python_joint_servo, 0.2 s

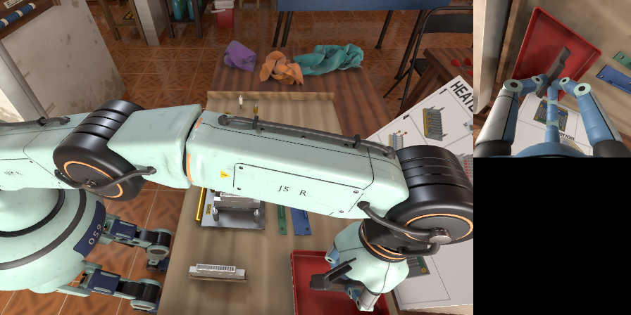R joints 10 56 28 -2 84 -99, 664 -142 109, 2 -8 -100, 2 100 -8, 6, tips 0 -16 147, 4 6 145, -8 6 144. Torso joints 217. Base. Camera 488 -250 566, -6 63 -77, 100 5 -3
arm.servo_j([0.183, 0.980, 0.482, -0.044, 1.472, -1.726])
arm.gripper.move(0.006)
arm.move_thumb(0.000, -0.016, 0.147)
arm.move_index(0.004, 0.006, 0.145)
arm.move_middle(-0.008, 0.006, 0.144)
torso.move(0.217)
base.move(0.000, 0.000, 0.000)

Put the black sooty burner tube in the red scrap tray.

arm.servo_j([0.182, 0.993, 0.510, -0.044, 1.440, -1.724])
arm.gripper.move(0.000)
arm.move_thumb(0.000, -0.002, 0.140)
arm.move_index(-0.009, -0.005, 0.136)
arm.move_middle(0.003, -0.002, 0.137)
